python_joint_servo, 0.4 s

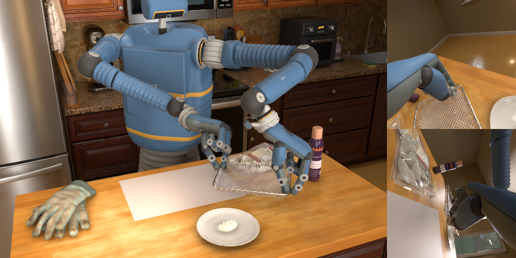R joints 93 -18 68 86 5 33 -123, 517 511 93, 63 40 -66, -23 92 33, 0, tips 25 60 198, 31 84 201, 11 72 101, -19 69 90. L joints 115 77 57 96 -122 -92 123, 593 789 94, 15 2 -99, 18 -98 1, 0, tips 27 -62 197, 31 -88 199, 11 -72 101, -19 -69 90. Torso joints 328. Camera 1769 991 788, -84 -39 -38, -42 91 -2
right.servo_j([1.619, -0.312, 1.187, 1.502, 0.082, 0.583, -2.142])
right.gripper.move(0.000)
right.move_thumb(0.025, 0.060, 0.198)
right.move_index(0.031, 0.084, 0.201)
right.move_middle(0.011, 0.072, 0.101)
right.move_ring(-0.019, 0.069, 0.090)
left.servo_j([2.004, 1.344, 0.993, 1.684, -2.128, -1.609, 2.151])
left.gripper.move(0.000)
left.move_thumb(0.027, -0.062, 0.197)
left.move_index(0.031, -0.088, 0.199)
left.move_middle(0.011, -0.072, 0.101)
left.move_ring(-0.019, -0.069, 0.090)
torso.move(0.328)

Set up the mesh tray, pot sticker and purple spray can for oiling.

right.servo_j([1.635, -0.077, 1.193, 1.630, -0.027, 0.368, -2.154])
right.move_thumb(0.028, 0.077, 0.192)
right.move_index(0.034, 0.063, 0.193)
left.servo_j([2.005, 1.193, 0.981, 1.690, -1.944, -1.792, 2.336])
left.move_thumb(0.029, -0.078, 0.192)
left.move_index(0.033, -0.073, 0.194)
left.move_ring(-0.019, -0.068, 0.090)
